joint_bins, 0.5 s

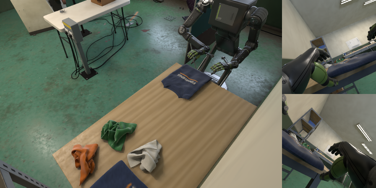R joints 32 23 -101 100 -68 -99 103, 416 -49 842, 88 -9 -46, 47 -1 89, 80, tips 15 -1 125, 21 94 125, 4 94 125, -13 94 122, -28 96 107. L joints -25 4 1 106 -36 26 50, 415 162 845, 83 -35 -43, -46 1 -89, 80, tips 15 1 124, 21 -94 125, 4 -95 125, -12 -95 121, -28 -96 107. Torso joints 435. Base. Camera 1572 585 1849, -42 -50 -76, -73 68 -5

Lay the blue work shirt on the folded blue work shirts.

115 102 135 37 95 132 187 212 128 128 128 128 128 128 128 128 128 128 128 128 128 128 128 169 124 129 37 175 205 62 214 128 128 128 128 128 128 128 128 128 128 128 128 128 128 128 128 128 128 128
